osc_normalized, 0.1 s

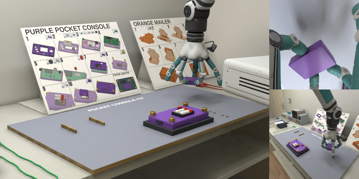R 586 -6 77, 1 0 -100, -73 68 -1, 46, tips 0 -32 133, 94 -30 143, 18 25 133, -17 24 133, -96 -31 142. Base. Camera -617 859 424, 86 -45 -25, -46 -89 2

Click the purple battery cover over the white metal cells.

[-0.135, 0.113, 0.006, 0.000, 0.004, 0.149, 0.61, 0.000, 0.000, 0.000, 0.000, 0.000, 0.000, 0.000, 0.000, 0.000, 0.000, 0.000, 0.000, 0.000, 0.000, 0.000, 0.000, 0.000, 0.000]
